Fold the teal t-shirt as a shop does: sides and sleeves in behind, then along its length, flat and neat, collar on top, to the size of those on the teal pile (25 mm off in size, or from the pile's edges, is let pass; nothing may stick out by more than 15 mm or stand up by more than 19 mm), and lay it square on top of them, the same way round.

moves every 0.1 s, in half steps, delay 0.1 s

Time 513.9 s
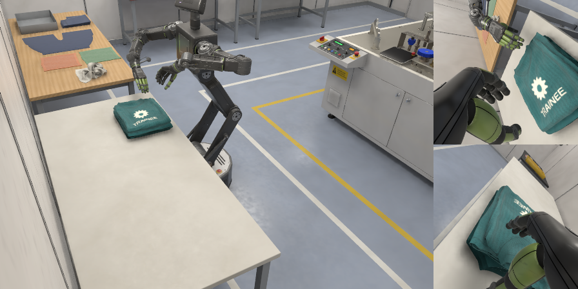C536 R386791804509598480547478415096t515488623i521606624m504606625r488606621l472604602e372739908 L429743727450583474546500411050t515485624i521421625m504421625r488420621l472418609e536705713

R504520502
R502504502
hold
hold
R500498502
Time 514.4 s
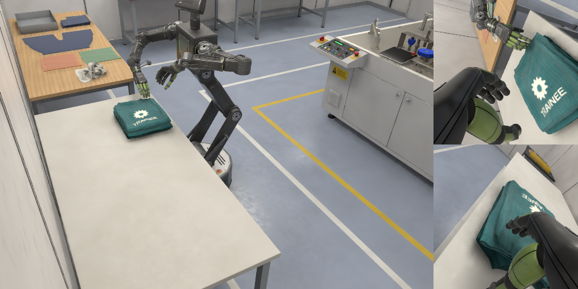C536 R387797804512598484546480413096t515488623i521606624m504606625r488606621l472604602e372741906 L429743727450582474546500411050t515485624i521421625m504421625r488420621l472418609e536705713

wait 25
R500500502
R500502502
R500506502
R500508502
R500508502
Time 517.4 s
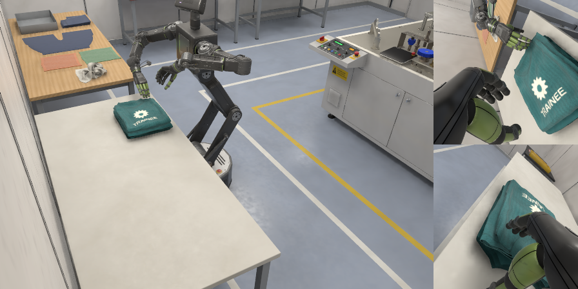C536 R387798804512598484546480413096t515488623i521606624m504606625r488606621l472604602e372742905 L429743727450582474546500411050t515485624i521421625m504421625r488420621l472418609e536705713

R502508502
R502510502
R500510502
R500508502
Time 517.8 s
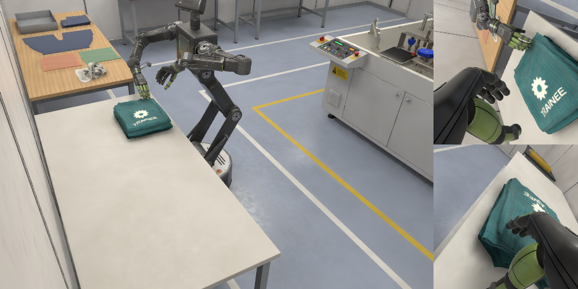C536 R387800804512598484546480413096t515488623i521606624m504606625r488606621l472604602e372743905 L429743727450582474546500411050t515485624i521421625m504421625r488420621l472418609e536705713

R500508502
R500508500
R500508500
R500508502
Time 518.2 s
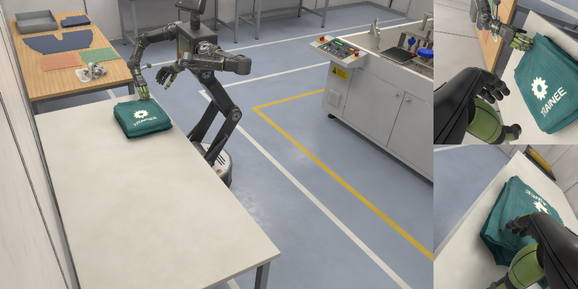C536 R387802804513598484546480413096t515488623i521606624m504606625r488606621l472604602e372744905 L429743727450582474546500411050t515485624i521421625m504421625r488420621l472418609e536705713

R500508502
R500506502
R500504502
hold
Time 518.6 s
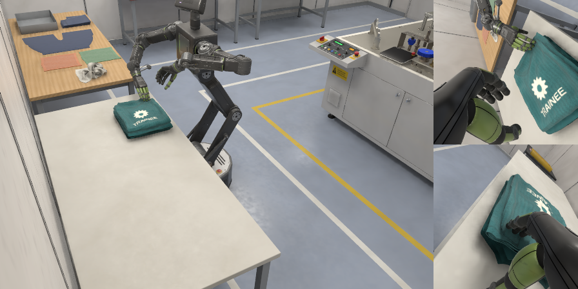C536 R387804804512598484546480413096t515488623i521606624m504606625r488606621l472604602e372745904 L429743727450583474546500411050t515485624i521421625m504421625r488420621l472418609e536705713

R502500502
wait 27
R500500504
R502502504
R504502504
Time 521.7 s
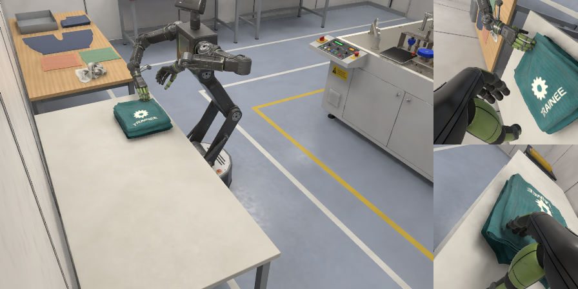C536 R387805804512598484546480413096t515488623i521606624m504606625r488607621l472604602e373745904 L429743727450583474546500411050t515485624i521421625m504421625r488420621l472418609e536705713

R506502506500500498500
R507502508
R507500508
R508500505m501501500
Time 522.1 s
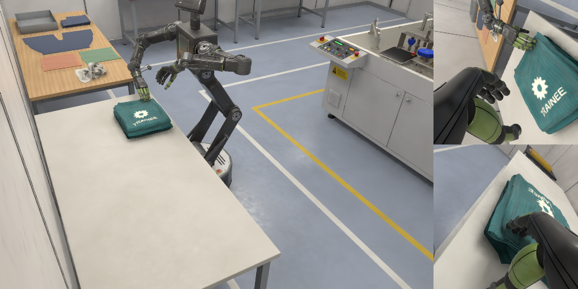C536 R388806805513598484545480413096t515488623i521606624m504606625r488607621l472604602e373745905 L429743727450583474546500411050t515485624i521421625m504421625r488420621l472418609e536705713

R508500505i500499500
R509498507
R509498507
R506500506
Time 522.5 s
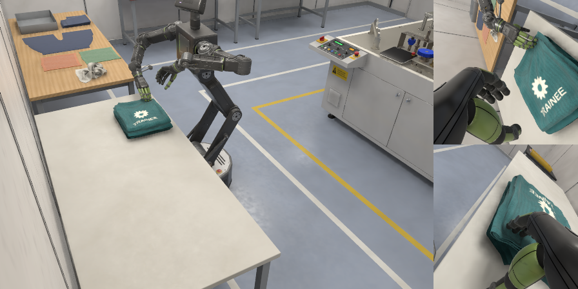C536 R389806806513598484545480413096t515488623i521606624m504607625r488607621l472604602e373745906 L429743727450583474546500411050t515485624i521421625m504421625r488420621l472418609e536705713

R504500506m500499500
hold
Ri500498501
R502498502i500497501
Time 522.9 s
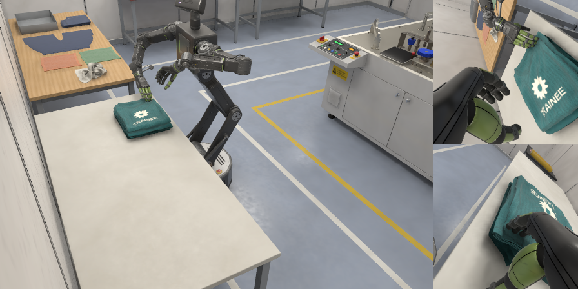C536 R390806807513598484545480413096t515488623i521605624m504607625r488607621l472604602e374745907 L429743727450582474546500411050t515485624i521421625m504421625r488420621l472418609e536705713

Ri500495501
Ri500495501
Ri500496501
Ri500496501
Ri500496501
Ri500496501
Ri500496501
hold
Ri500497501
